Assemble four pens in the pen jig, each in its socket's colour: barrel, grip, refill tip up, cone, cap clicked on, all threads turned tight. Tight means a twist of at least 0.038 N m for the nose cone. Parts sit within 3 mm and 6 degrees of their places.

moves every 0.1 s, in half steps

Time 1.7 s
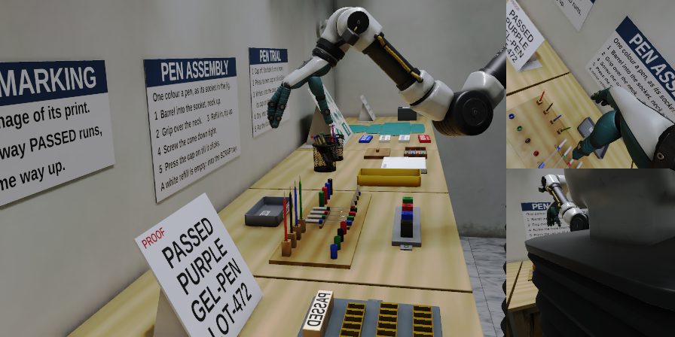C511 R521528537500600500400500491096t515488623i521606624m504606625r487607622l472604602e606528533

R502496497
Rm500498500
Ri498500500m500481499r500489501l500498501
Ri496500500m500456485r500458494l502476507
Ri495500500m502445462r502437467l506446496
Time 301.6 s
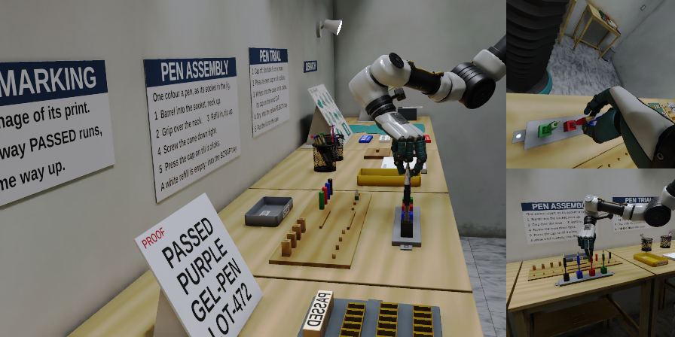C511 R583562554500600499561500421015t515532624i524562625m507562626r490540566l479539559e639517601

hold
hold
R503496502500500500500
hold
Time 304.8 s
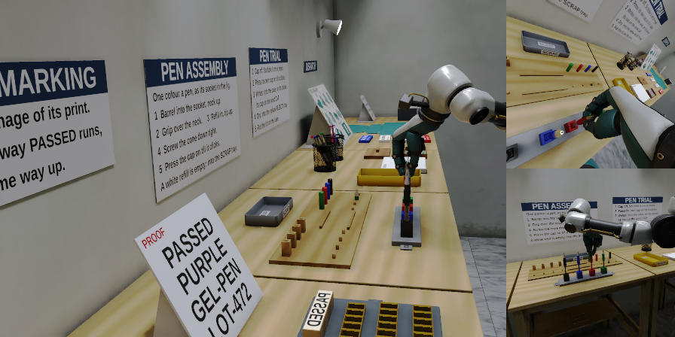C511 R584562554500600500456500590001t514538624i524555625m506553625r490542556l478542551e664532569

R503496499
hold
R504496498500496500500t502509497i498494498m500497499r500501500
R503496499500474500500t501504499i499498499m500499499
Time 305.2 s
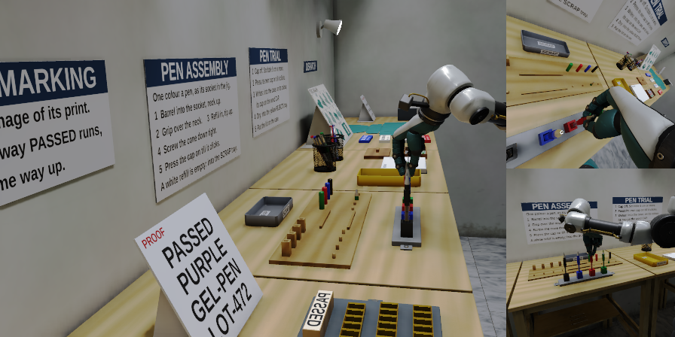C511 R584562554500600500455500589001t515538624i524555626m506553625r490542556l478542551e664531568

R503496499500446500500t500499500i500501500m500501500r500499500
R503496499500416500500t500497500i500503500m500503500r500499500
R503496499498398499500t500495500i500504500m500505500
R503496502499390502500t500494499i500505499m500509500r500499502l500499503
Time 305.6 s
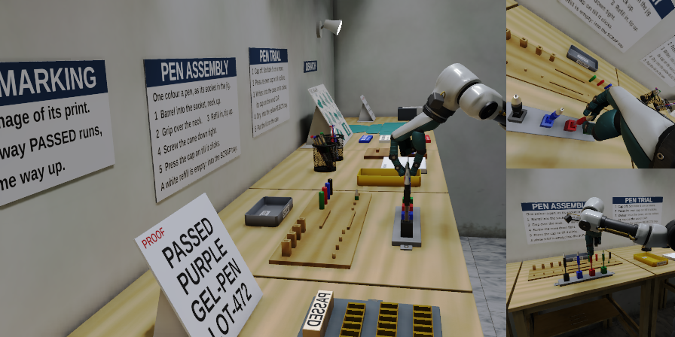C511 R584562554501600500417501555007t515535624i524558626m506556625r490542556l478541551e671536578

R502496501499388502500t500496500m500507500r500499506
R503496499499388502500t500499500i500502500m500504500l501497504
R501496498500388500500l501499504
R502498497500390500500r500500502l501499504
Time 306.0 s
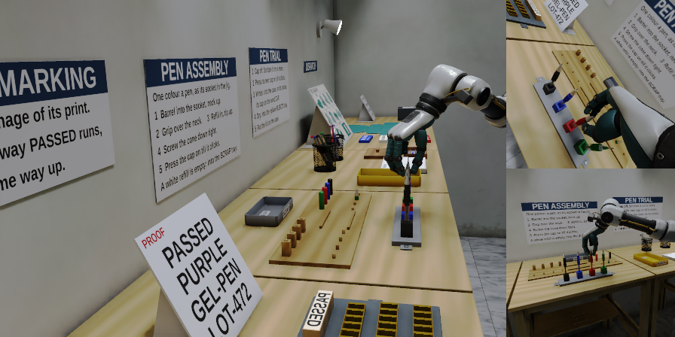C511 R584562554500600501402500479016t515532624i524562625m506562625r490541562l479539556e672536601

R502498497498392499500r500500502
R503498499498394499500r500500502l500500502
R501496498498396499500r500500502
R501496498498398499500r500500502l500500501
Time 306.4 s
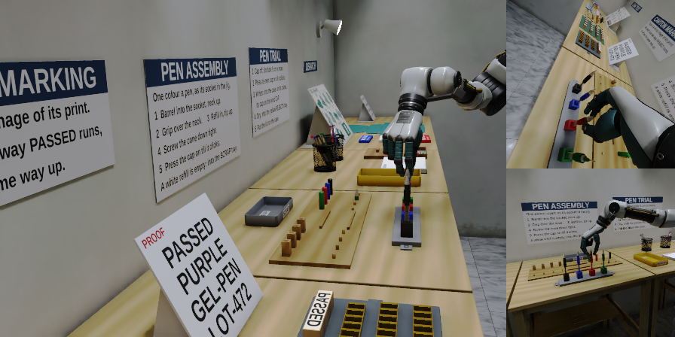C511 R584562554499600501451500413015t515532624i524562625m506562625r490540565l479539559e660525622

R500496500499398497500
R500496500498424499500
R499494497498462499500
hold
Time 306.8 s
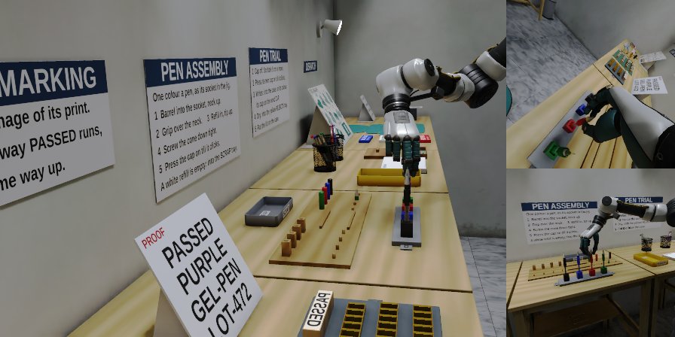C511 R584562554499600500492500400015t515532624i524562625m506562625r490540566l479539559e650519621

hold
hold
hold
hold
R502498501
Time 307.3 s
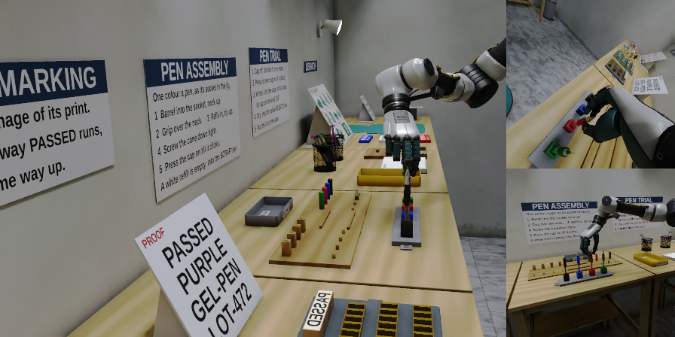C511 R584562554500600500492500400015t515532624i524562625m506562625r490540566l479539559e650519621

R502498501
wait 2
R501498498500502500500t500505500i500495500m500496500
R501498498500504500500
R503498499500506500500t500505500i500494500m500496500
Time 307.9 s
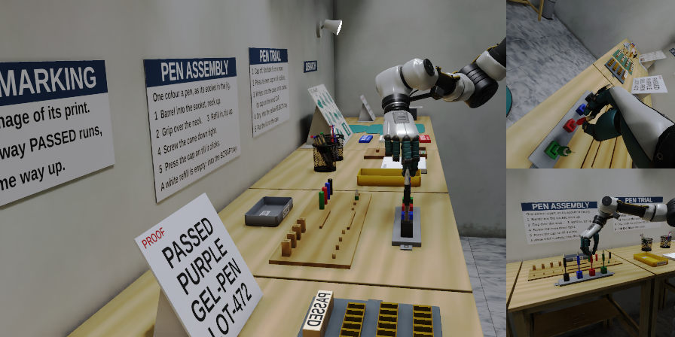C511 R584562554500600500491500400009t515535624i524558626m506560625r490540566l479539559e650519621

R503498499500506500500t500504500i500494500m500496500
R501498498500506500500i500494500m500496500
R501498498500508500500t500499500i500500499m500496501
R503498499500524500500i499501499m500498500
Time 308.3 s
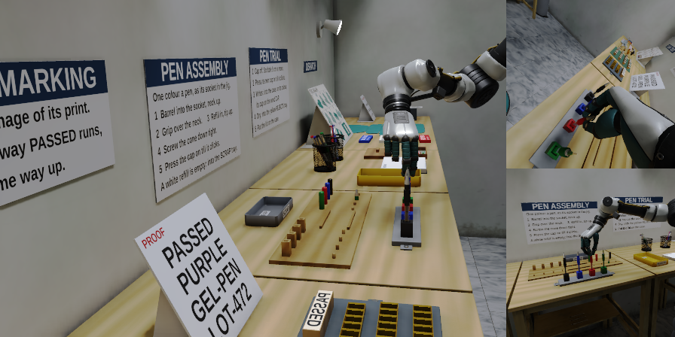C511 R584562554500600500486500401004t514536625i525555626m506556626r490540566l479539559e651519622

R503498499500546500500t501507498i499496499m500499499
R501498498500566500500t502512497i499493499m500498498r500500497l500501498
R502498497500580500500l501500497
R502498497502586501500t502511497i498493498m500496498r500500497l501500497
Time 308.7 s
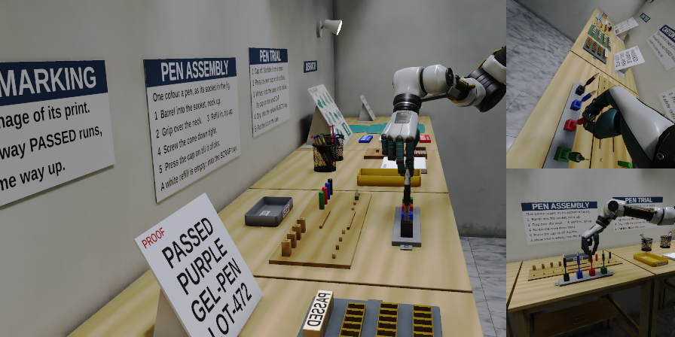C511 R584562554501600500453500412002t514538624i524554626m506556625r490541564l479539558e658524623

R502498497502588501500t502511496i498493497m499494497r500500497l501501498
R501498498502588501500r500500497l500500498
R501498498502588501500r500500497l500500498
R501498498502588501500t503511496r500500497l500500498
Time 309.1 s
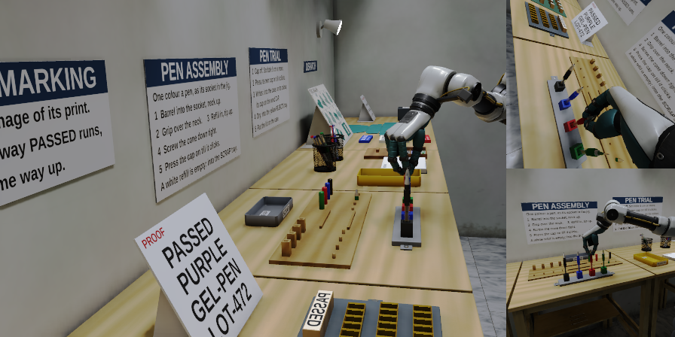C511 R584562554500600500407500462000t513539624i524552625m506555625r490540560l479539555e670534608

R501496498500588500500m500496498l500501498
R499498497501588498500r500501497l500501498
R499498497503588499500
R499496497503584499500
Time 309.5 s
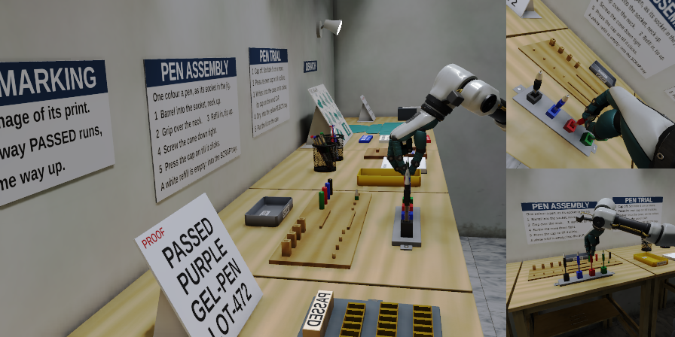C511 R584562554500600499403500524000t511539624i524551625m506556625r490541557l479541552e674537588

R501496498502576501500m500494498r499501499l500501499
R501496498502550501500
hold
Rm500494497r500501499
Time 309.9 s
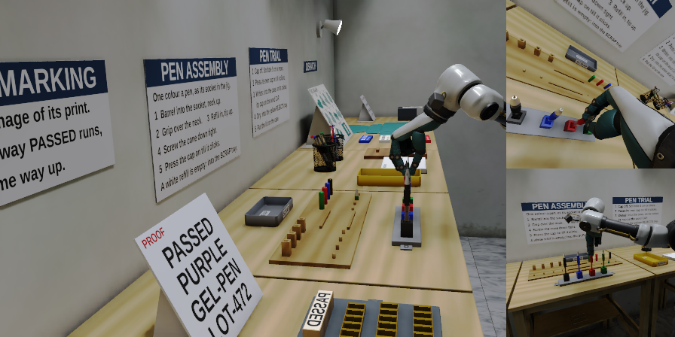C511 R584562554500600500418500557000t511540623i524550624m506557626r490542556l478542551e672536578

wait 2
Rt503505499i499499500m500497499
Rt499500500i499500500m500500501
Rt500498500i500502500m500502500
Rt501496500i501505500m500504500
